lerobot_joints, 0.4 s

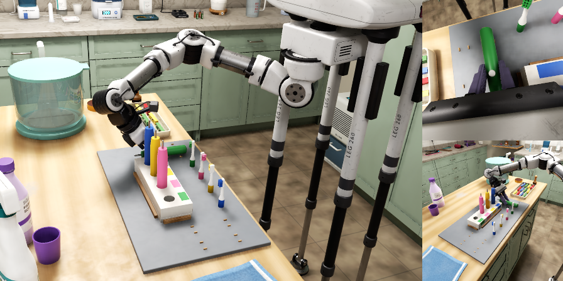R joints 59 105 -106 85 -50 107 -141, 652 -144 34, -61 17 -77, 27 96 0, 25. Torso joints 575. Camera 1312 873 692, -57 -68 -45, -78 62 6
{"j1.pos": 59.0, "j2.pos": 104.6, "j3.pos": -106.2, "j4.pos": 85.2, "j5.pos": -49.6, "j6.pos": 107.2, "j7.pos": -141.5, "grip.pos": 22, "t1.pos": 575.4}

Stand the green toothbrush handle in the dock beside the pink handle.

{"j1.pos": 65.5, "j2.pos": 114.5, "j3.pos": -97.2, "j4.pos": 94.1, "j5.pos": -49.7, "j6.pos": 100.2, "j7.pos": -138.1, "grip.pos": 1, "t1.pos": 575.9}
